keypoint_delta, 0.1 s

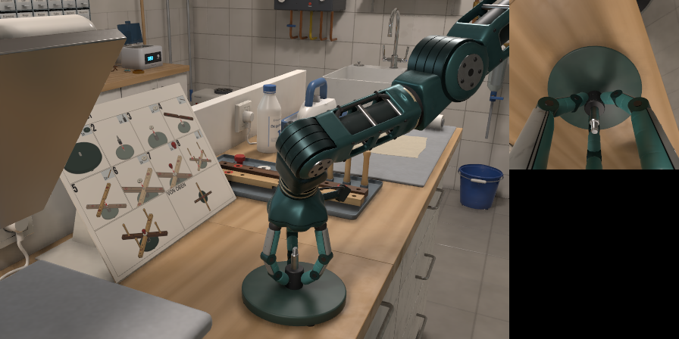R 68 437 740, 0 100 0, 3 0 -100, 23, tips 0 -19 152, 17 10 152, -17 10 152. Base. Camera 481, 0 33 94, 100 -1 0

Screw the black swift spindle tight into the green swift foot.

R500498500500500480499500520t500517491i480488486m522487485 B500500500
